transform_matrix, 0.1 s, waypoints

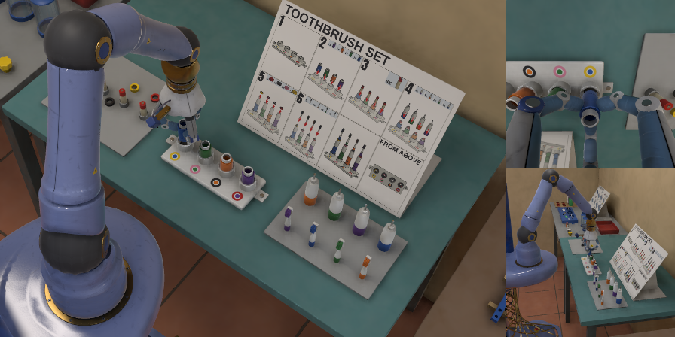R 447 88 918, -1 0 -100, 50 86 0, 20, tips 0 -19 132, 15 8 132, -15 8 132. Base. Camera -285 -560 2186, 48 31 -82, 58 -81 4
matrix: -0.865 0.502 -0.008 0.447 0.502 0.865 0.003 0.088 0.008 -0.002 -1.000 0.918; gripper: 0.020; thumb: 0.000 -0.019 0.132; index: 0.015 0.008 0.132; middle: -0.015 0.008 0.132
base: 0.000 0.000 0.000

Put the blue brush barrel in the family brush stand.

matrix: -0.865 0.502 -0.004 0.447 0.502 0.865 0.006 0.088 0.007 0.003 -1.000 0.911; gripper: 0.005; thumb: 0.000 -0.008 0.125; index: 0.000 0.000 0.121; middle: 0.000 0.000 0.121
base: 0.000 0.000 0.001
